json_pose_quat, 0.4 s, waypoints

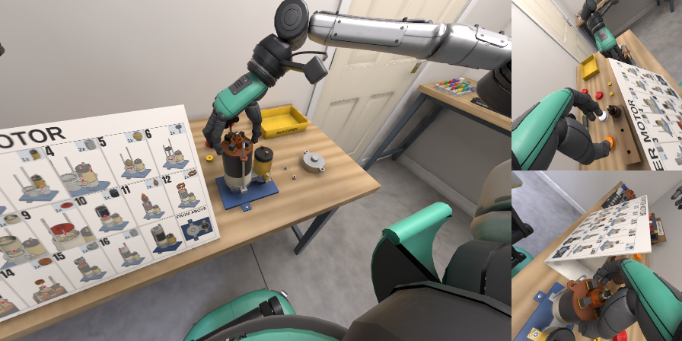R 424 -123 176, 3 -1 -100, -2 100 -1, 69, tips 15 5 124, 24 89 126, 6 88 125, -10 43 56, -22 42 51. L 495 212 337, 1 0 -100, -18 98 0, 41, tips 15 -19 124, 24 -75 126, 6 -75 126, -10 -40 66, -21 -39 59. Base. Camera 137 -33 420, 60 -30 -75, -39 -92 5
{"right": {"position": [0.424, -0.123, 0.176], "rotation": [0.013, -0.010, 1.000, -0.006], "gripper": 0.069, "thumb": [0.015, 0.005, 0.124], "index": [0.024, 0.089, 0.126], "middle": [0.006, 0.088, 0.125], "ring": [-0.010, 0.043, 0.056], "little": [-0.022, 0.042, 0.051]}, "left": {"position": [0.495, 0.212, 0.337], "rotation": [0.005, -0.092, 0.996, 0.001], "gripper": 0.041, "thumb": [0.015, -0.019, 0.124], "index": [0.024, -0.075, 0.126], "middle": [0.006, -0.075, 0.126], "ring": [-0.010, -0.040, 0.066], "little": [-0.021, -0.039, 0.059]}, "base": [0.000, 0.000, 0.000]}

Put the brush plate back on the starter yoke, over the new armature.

{"right": {"position": [0.423, -0.123, 0.200], "gripper": 0.084, "thumb": [0.015, -0.004, 0.124], "index": [0.024, 0.098, 0.125], "middle": [0.006, 0.098, 0.125], "ring": [-0.010, 0.042, 0.060], "little": [-0.022, 0.041, 0.054]}, "left": {"middle": [0.006, -0.075, 0.125], "ring": [-0.010, -0.041, 0.066], "little": [-0.022, -0.039, 0.059]}}
